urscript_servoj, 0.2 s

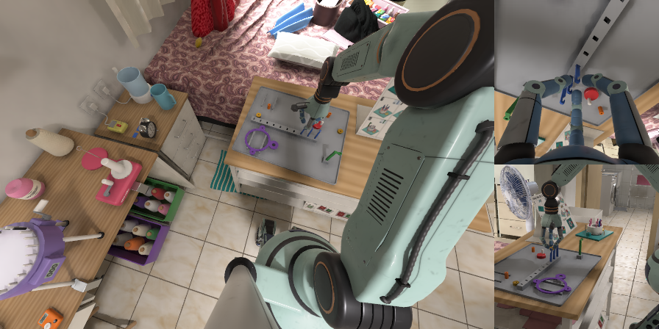R joints -9 33 97 -2 43 16, 500 85 108, 0 0 -100, 100 -9 0, 20, tips 0 -18 147, 16 9 147, -16 9 147. Torso joints 280. Base. Camera 26 225 704, 35 10 -93, 26 -96 0
servoj([-0.1638, 0.5691, 1.6972, -0.0308, 0.7481, 0.2760])
rq_move(219)
set_thumb([0.000, -0.018, 0.147])
set_index([0.016, 0.009, 0.147])
set_middle([-0.016, 0.009, 0.147])
set_torso([0.280])
set_base([0.000, 0.000, 0.0000])

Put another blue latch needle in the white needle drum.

servoj([-0.1591, 0.6055, 1.7052, -0.0200, 0.6973, 0.2570])
set_base([0.000, 0.000, -0.0001])
